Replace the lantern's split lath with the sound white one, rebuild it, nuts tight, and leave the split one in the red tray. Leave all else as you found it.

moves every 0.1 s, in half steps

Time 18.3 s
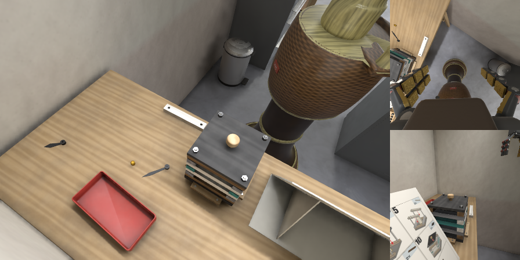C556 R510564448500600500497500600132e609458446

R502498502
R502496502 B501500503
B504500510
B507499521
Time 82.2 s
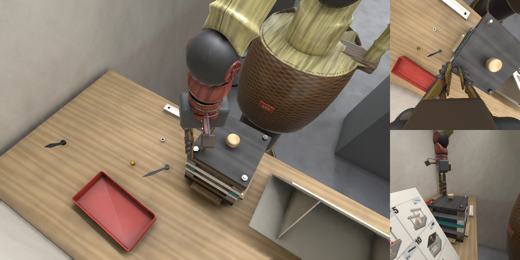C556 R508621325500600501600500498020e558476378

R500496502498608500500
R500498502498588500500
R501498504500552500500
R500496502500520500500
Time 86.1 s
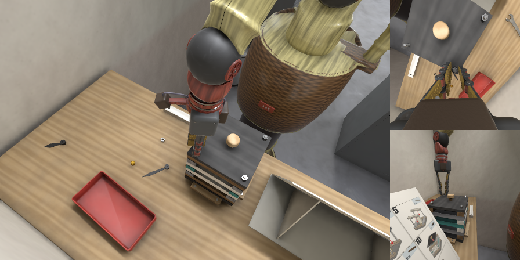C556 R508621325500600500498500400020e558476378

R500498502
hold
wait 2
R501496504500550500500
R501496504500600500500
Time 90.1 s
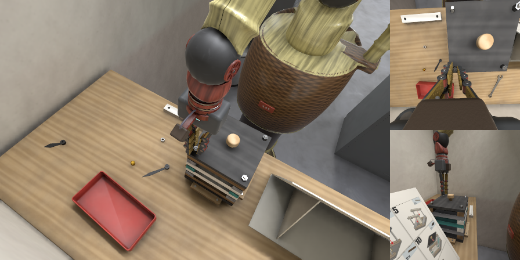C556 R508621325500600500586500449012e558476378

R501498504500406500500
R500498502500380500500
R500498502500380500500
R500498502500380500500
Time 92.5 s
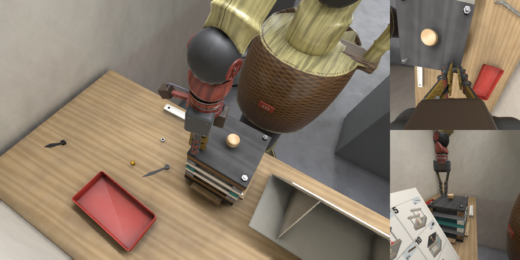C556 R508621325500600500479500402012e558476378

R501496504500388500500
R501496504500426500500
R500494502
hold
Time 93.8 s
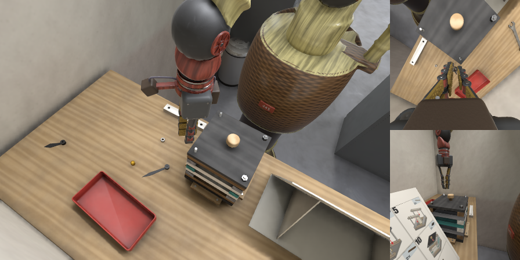C556 R501613330500600500508500400012e557473383

R423512550500596500500
R429530549500602502500
R437546545500602502500
R448562539500604502500
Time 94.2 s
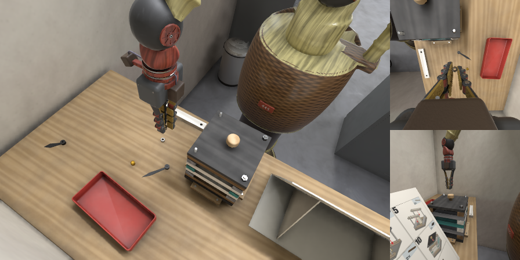C556 R485619339501600500441500419012e547478384

R455572532500604502500
R466580524503604504500
R475584518503602504500
R484588513501602504500
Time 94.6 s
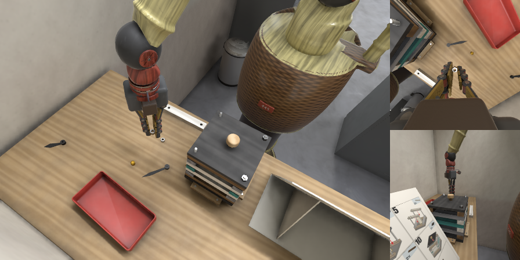C556 R477635344501600500402501481012e536489382

R490590510500600502500
R495588507498590502500
R499584504498574502500
R502574502500546502500
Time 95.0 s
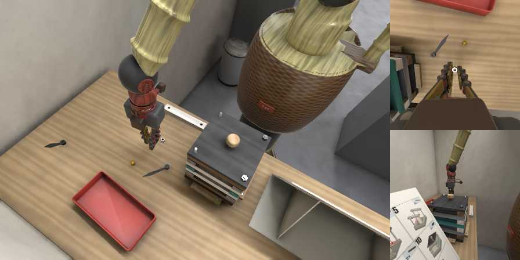C556 R474654346501600500410501543012e528501379

R502558500500520502500
R504540499
R504526501
R504510501
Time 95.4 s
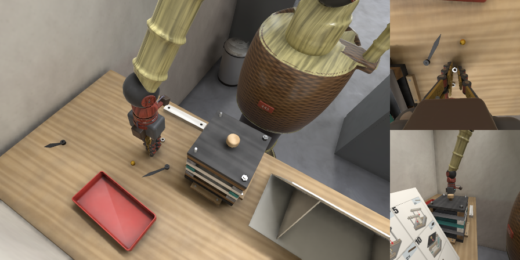C556 R474664346500600500414500551012e525508377

hold
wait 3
R502498500500500500515
hold
hold
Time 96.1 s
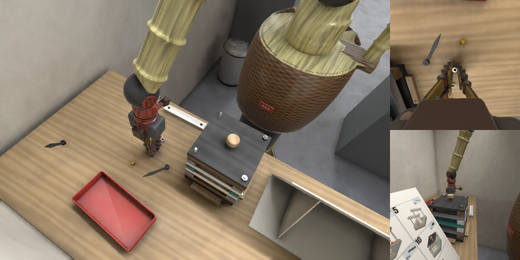C556 R474665346500600500414500551012e524508376

hold
hold
hold
hold
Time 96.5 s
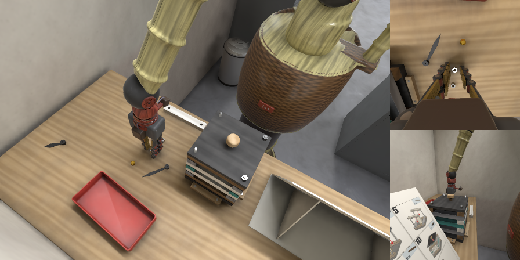C556 R474665346500600500414500551027e524509376

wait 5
R504496499
hold
R504496499
hold
hold
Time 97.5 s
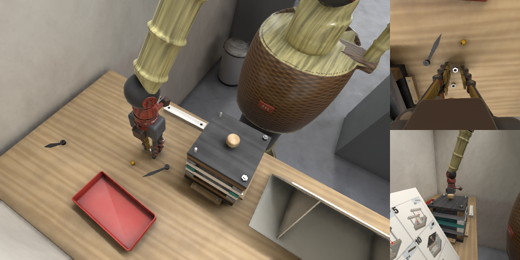C556 R474665346500600500414500551027e525508376

R502478500500502500500
R504456499500504500500
R504428497500514500500
R512410498500528500500
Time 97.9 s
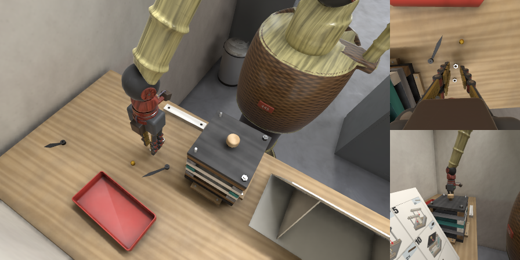C556 R475655345500600500418500557027e527503378

R517388491500552500500
R528378483500572500500
R542374473500586500500
R559382466502590500500
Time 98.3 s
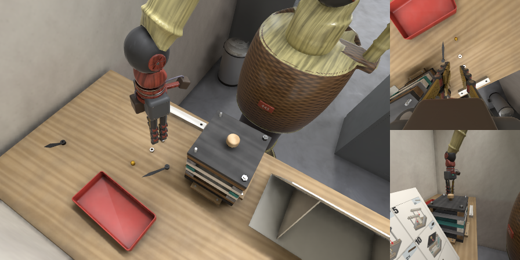C556 R481631341499600499457500590027e539487382

R575394453502590500500
R590410444500590498500
R601430438500590498500
R609446435500590498500
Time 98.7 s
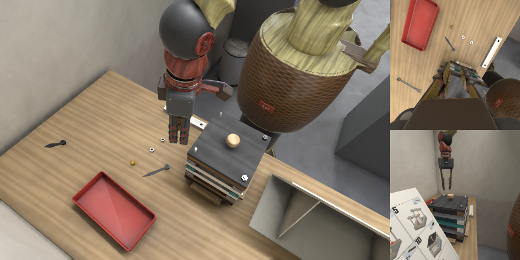C556 R500614330499600500519500598027e555475383

R614464430500590498500
R615476428500590498500
R614488430500588498500
R608494433498580498500
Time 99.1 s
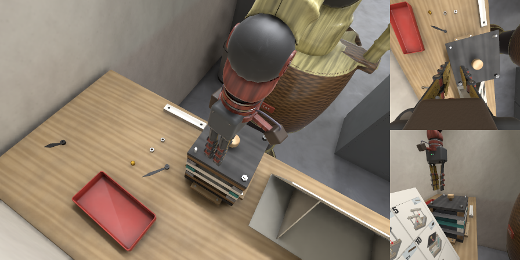C556 R524610315499600501573500568027e568471379

R596502443498560498500
R579508454498538498500
R552516471500518498500
R528524485
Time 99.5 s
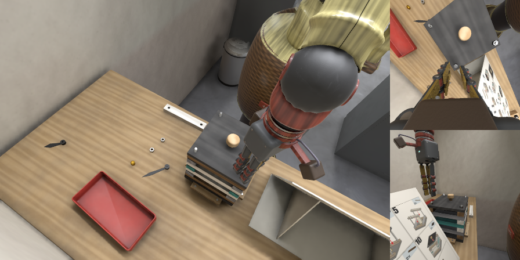C556 R538613307499600501587501549027e574471374

R510526496
R502520502
R500510502
R501504504
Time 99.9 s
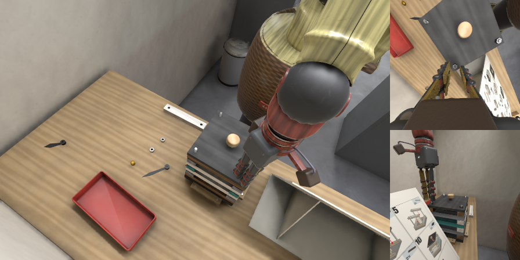C556 R539617306500600501587500549027e574473372

hold
hold
hold
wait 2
R497498505
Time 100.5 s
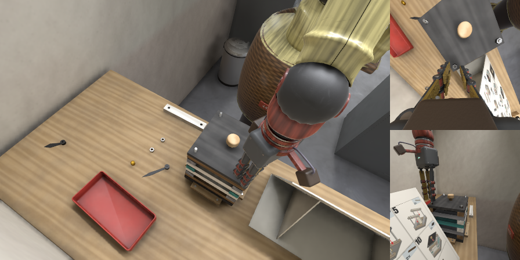C556 R539617306500600500587500549027e573473372

hold
hold
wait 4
R499506504
R499516506500502500473
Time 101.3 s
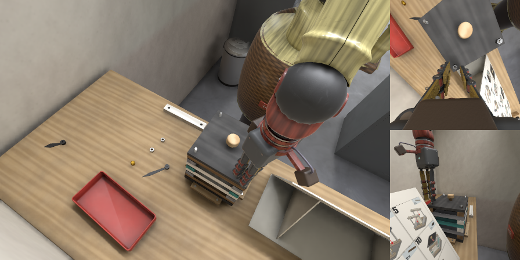C556 R538618307500600500587500549027e573474371

R501522506
R501518504
R501510504
R499500504498500500500
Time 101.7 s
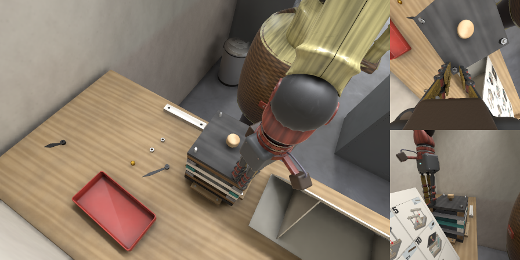C556 R538622307500600501588500548020e572476369

R498496502
hold
hold
hold
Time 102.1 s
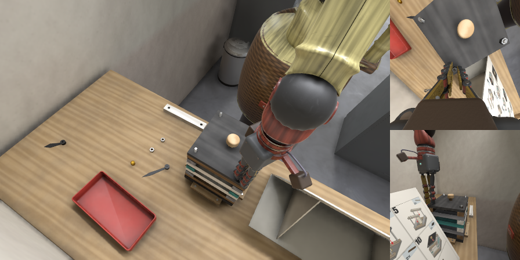C556 R538622307500600500588500548012e572476370

R498496502500454500500
R498496502500406500500
R498496502500382500500
R498496502500380500500
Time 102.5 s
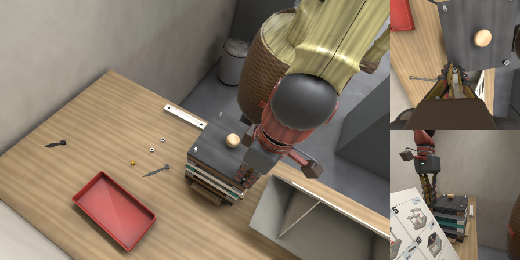C556 R538622307500600500552500585011e572476370

R498496502500380498500
R500496502500380498500
R500496502500380500500
R500496502500380500500
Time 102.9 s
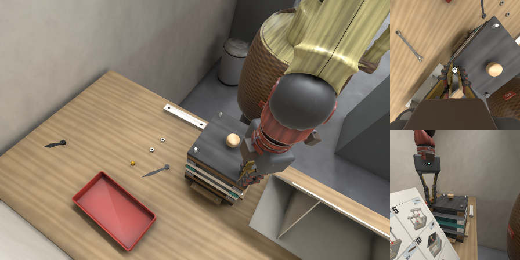C556 R538622307500600500469500595011e572476370

R500496502500380500500
R500496502500382500500
R501496504500382500500
R501496504500382498500
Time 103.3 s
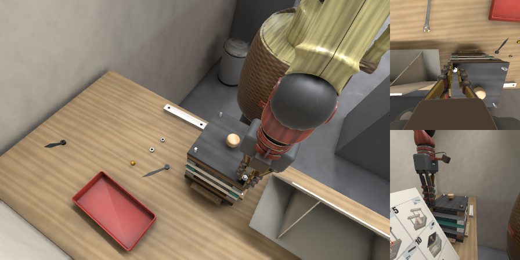C556 R538622307500600500408500540011e572475370

R501496504500380498500
R501496504500380500500
R501496504500382500500
R501496504500382500500
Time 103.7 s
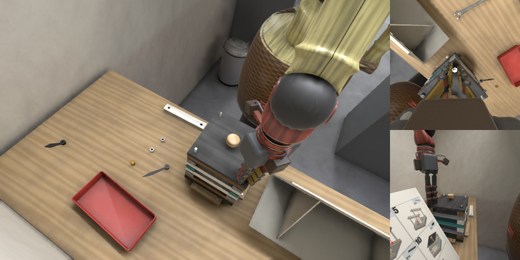C556 R538622307500600500410500457011e572475370

R501496504500382500500
R501496504502380500500
R501496504502380500500
R501496504500382500500
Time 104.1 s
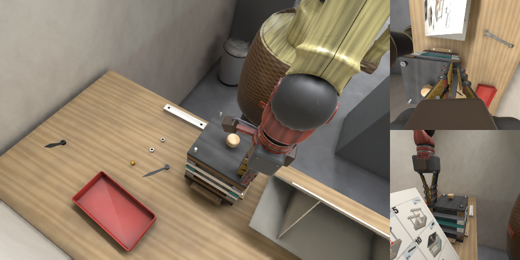C556 R538622307500600500473500404011e572475370

R501496504500382498500
R499496504500380498500
R499496504500380500500
R499496504500390500510
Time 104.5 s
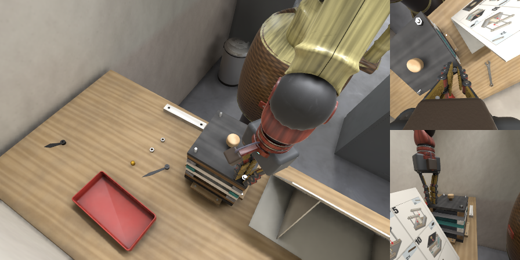C556 R538622307500600500554500416011e572475370

R499496504500428500508
hold
hold
hold
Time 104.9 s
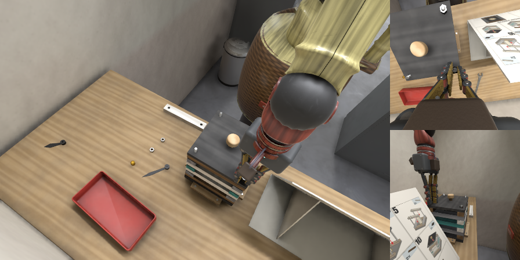C556 R538622307500600500578500437014e572475370

hold
hold
hold
hold
R501496504500550500500
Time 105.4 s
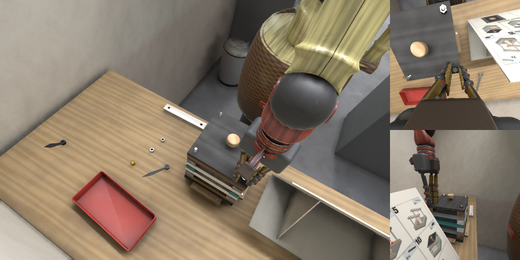C556 R538622307500600500578500437019e572475370

R501496504500600500500
R500496502500624500500
R498496502500624500500
R498498502500624502500
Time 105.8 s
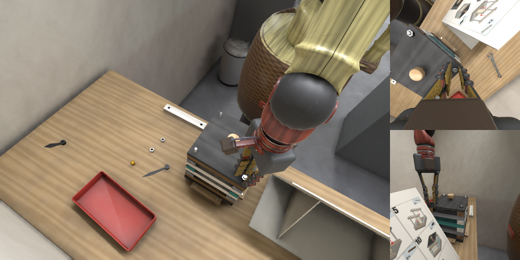C556 R538622307500600500511500401019e572475370

R499498504500626502500
R501496504500626500500
R501496504498626500500
R500496502500626502500
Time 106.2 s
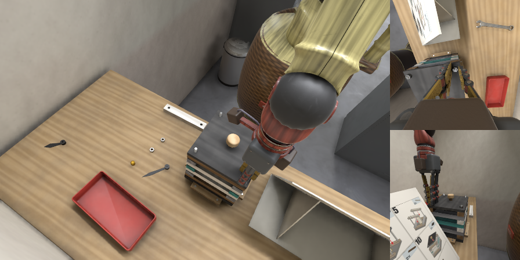C556 R538622307500600500429500430019e572475370

R500498502500626500500
R498498502500624500500
R499498504500624500500
R499496504500626500500
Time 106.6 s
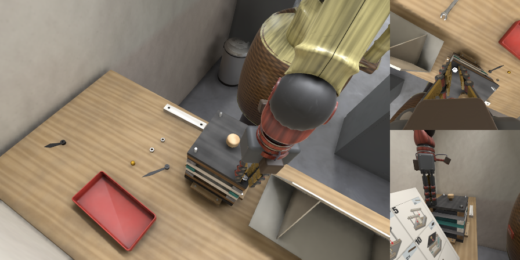C556 R538622307500600500401500511019e572476370

R501496504500626502500
R500496502500626502500
R500496502498626500500
R498496502498626500500
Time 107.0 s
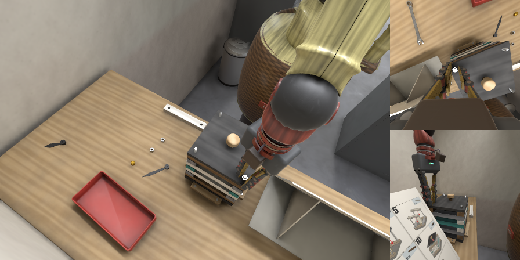C556 R538622307500600500447500585019e572475370

R499496504500626500500
R501498504500624500500
R501498504500624500500
R501496504500626502500
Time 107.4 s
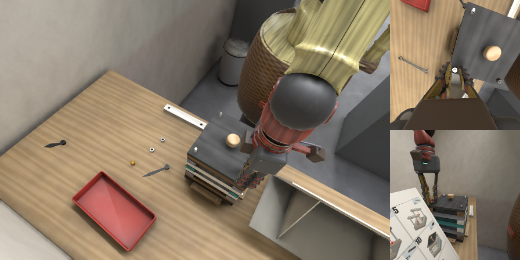C556 R538622307500600500533500594019e572475370

R500496502500624502489
R500496502498610500500
R498498502498588500500
R499496504500552500500
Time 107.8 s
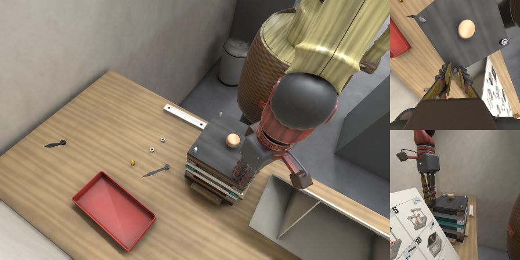C556 R538622307500600500590500544019e572475370

R501496504500520500500
hold
hold
hold
R500496502500500500495
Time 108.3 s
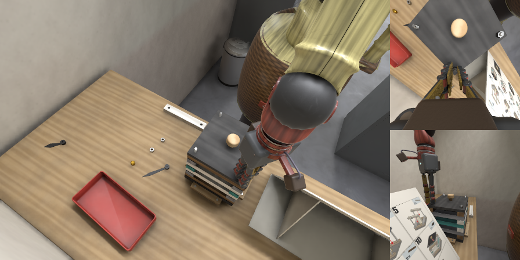C556 R538622307500600500593500536012e572475370

hold
hold
R500496502500450500500
R500496502500402500500
R500496502500380498500
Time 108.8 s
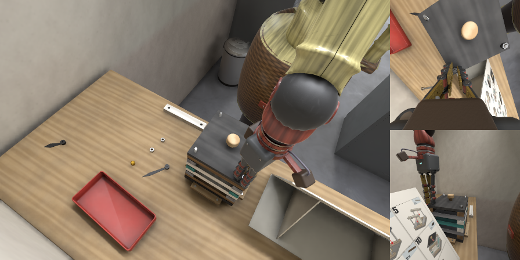C556 R538622307500600500577500564012e572475370

R500496502500378498500
R500496502500376498500
R501496504500378498500
R501496504500378498500
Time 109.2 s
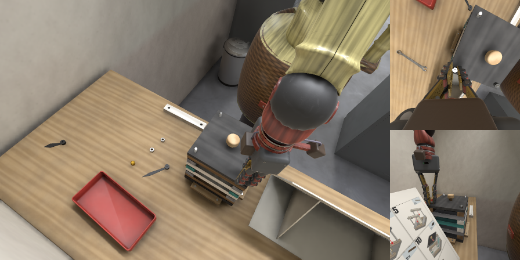C556 R538622307500600500501500600012e572475370

R501496504500378498500
R501496504500378500500
R501496504500378500500
R501496504500378500500
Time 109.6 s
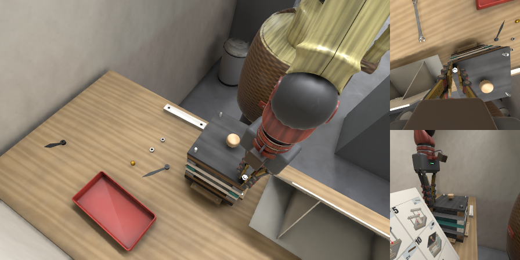C556 R538622307500600500424500565012e572475370

R501496504502378498500
R501496504502378498500
R501496504500378500500
R501496504500378500500
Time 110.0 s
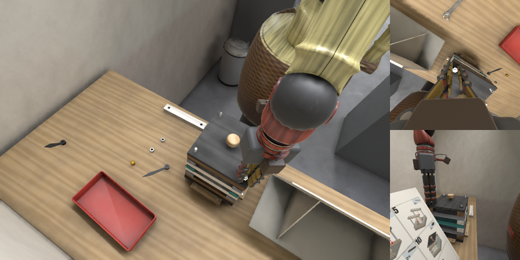C556 R538622307500600500401500483012e572475370

R499496504500378500500
R499496504500378500500
R499496504500378500500
R499496504500378500500
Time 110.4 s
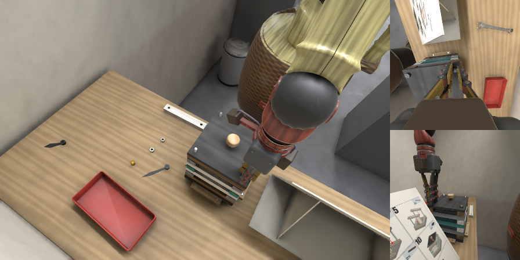C556 R538622307500600500449500414012e572475370

R499496504500378500500
R499496504500378500500
R499496504500378500500
R499496504500378500500
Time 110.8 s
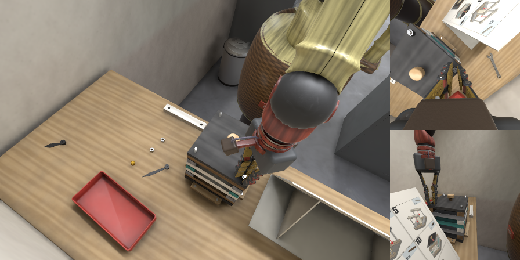C556 R538622307500600500533500406012e572475370

R498496502500386500510
R498496502500426500507
R498496502500470500500
hold
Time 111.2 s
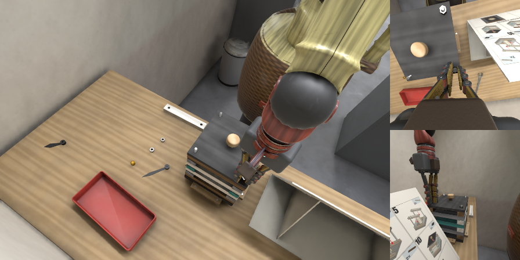C556 R538622307500600500578500437012e572475370

hold
hold
hold
hold
hold
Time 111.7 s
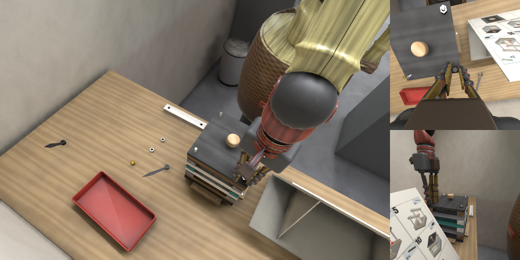C556 R538621307500600500578500437020e572475370

R501498504500550500500
R501498504500600500500
R499498504500624500500
R498496502500624502500
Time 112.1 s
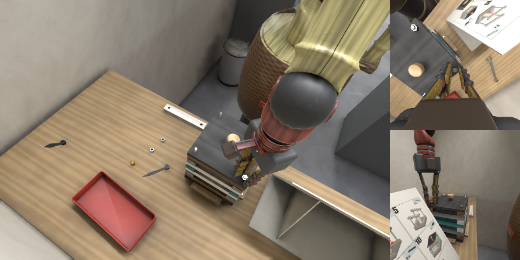C556 R538622307500600500522500402020e572475370

R500496502500626502500
R500496502500626502500
R501496504498626500500
R499498504498624500500
